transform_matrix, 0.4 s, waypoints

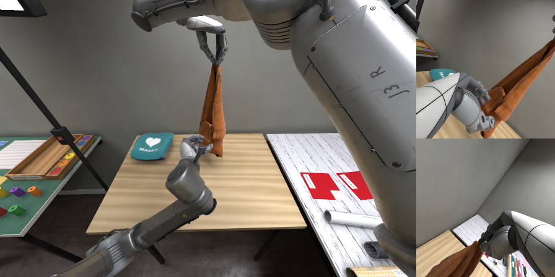R 712 -41 544, 5 -20 -98, 20 -96 21, 0, tips 19 50 133, 26 60 137, 7 54 134, -11 52 131. L 579 -4 284, 68 -64 -36, -69 -73 0, 34, tips 14 -25 134, 25 -75 135, 7 -76 135, -12 -77 131. Base. Camera 141 -1 676, 76 -2 -65, -3 -100 0
right matrix: 0.978 0.203 0.048 0.712 0.208 -0.957 -0.204 -0.041 0.004 0.210 -0.978 0.544; gripper: 0.000; thumb: 0.019 0.050 0.133; index: 0.026 0.060 0.137; middle: 0.007 0.054 0.134; ring: -0.011 0.052 0.131
left matrix: 0.262 -0.688 0.677 0.579 -0.253 -0.726 -0.640 -0.004 0.931 -0.004 -0.364 0.284; gripper: 0.034; thumb: 0.014 -0.025 0.134; index: 0.025 -0.075 0.135; middle: 0.007 -0.076 0.135; ring: -0.012 -0.077 0.131
base: 0.000 0.000 0.000

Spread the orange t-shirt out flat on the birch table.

right matrix: 0.977 0.206 0.046 0.712 0.211 -0.956 -0.205 -0.041 0.002 0.210 -0.978 0.544; thumb: 0.020 0.066 0.125; index: 0.022 0.044 0.130; middle: 0.006 0.050 0.132
left matrix: 0.246 -0.640 0.728 0.599 -0.210 -0.768 -0.605 -0.035 0.946 -0.004 -0.323 0.285; index: 0.025 -0.076 0.136; ring: -0.012 -0.077 0.132
